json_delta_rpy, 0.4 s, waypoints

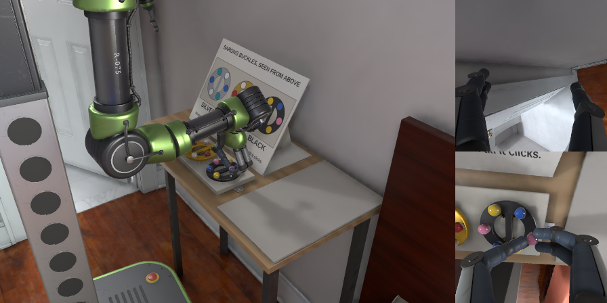R 357 -104 45, 0 0 -100, 29 -96 0, 9, tips 0 -14 129, 12 12 131, -12 12 130. L 452 762 259, 41 63 -66, -16 -66 -73, 126, tips 0 75 145, 12 -74 147, -12 -74 147. Base. Camera -102 -991 749, 38 75 -54, 89 -45 -1

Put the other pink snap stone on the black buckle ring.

{"right": {"position": {"x": -2.6, "y": 1.7, "z": -16.5}, "grip": 0.05, "thumb": {"thumb_x": 0.0, "thumb_y": 1.5, "thumb_z": -0.7}, "index": {"index_x": 0.0, "index_y": -1.4, "index_z": -1.2}, "middle": {"middle_x": 0.0, "middle_y": -1.2, "middle_z": -0.7}}, "left": {"position": {"x": -0.2, "y": 0.2, "z": 0.0}, "rotation": {"roll": 0.1, "pitch": 0.0, "yaw": 0.0}}, "base": {"forward": 0.1, "left": -0.1, "turn_left": 0.0}}
